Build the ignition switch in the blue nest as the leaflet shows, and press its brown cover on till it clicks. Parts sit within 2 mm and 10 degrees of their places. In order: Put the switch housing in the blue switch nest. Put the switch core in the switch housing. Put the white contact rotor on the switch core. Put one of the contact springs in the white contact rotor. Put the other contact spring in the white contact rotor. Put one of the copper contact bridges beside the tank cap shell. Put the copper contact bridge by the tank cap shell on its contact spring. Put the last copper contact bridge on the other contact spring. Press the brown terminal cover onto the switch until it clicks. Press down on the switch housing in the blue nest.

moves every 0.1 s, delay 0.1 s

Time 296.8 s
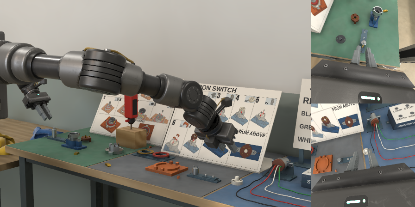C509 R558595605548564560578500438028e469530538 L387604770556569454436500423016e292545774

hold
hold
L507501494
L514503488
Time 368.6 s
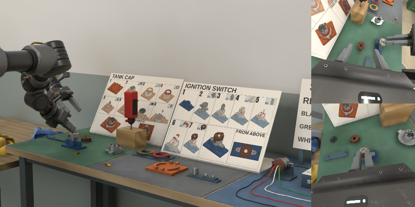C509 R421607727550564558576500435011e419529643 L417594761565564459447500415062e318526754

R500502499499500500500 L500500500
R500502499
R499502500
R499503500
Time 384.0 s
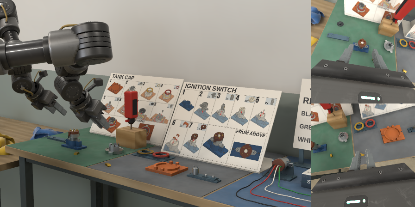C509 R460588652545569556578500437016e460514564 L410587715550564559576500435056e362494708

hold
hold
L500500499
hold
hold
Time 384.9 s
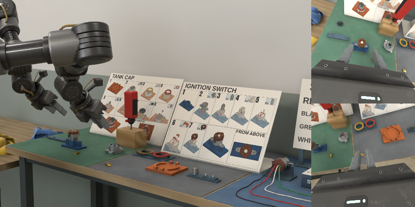C509 R460588652545569556578500437016e460514564 L410587715550564559576500436056e362494707

hold
hold
hold
hold
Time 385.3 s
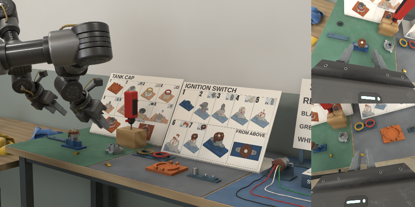C509 R460588652545569556578500437016e460514564 L410587715550564559576500436056e362494707

done
